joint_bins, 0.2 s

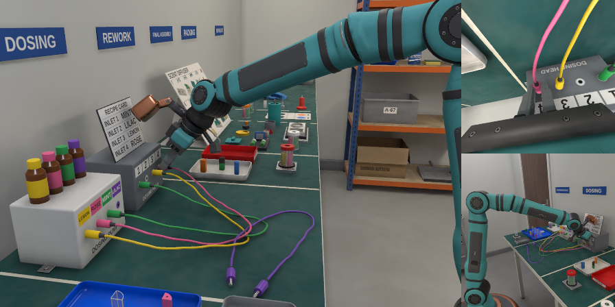R joints 54 8 105 22 35 -36, 555 -602 68, 50 -32 -81, 54 84 0, 13. Camera 757 396 422, -35 -89 -31, -93 37 -1

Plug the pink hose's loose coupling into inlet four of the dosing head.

129 128 128 130 129 126 79
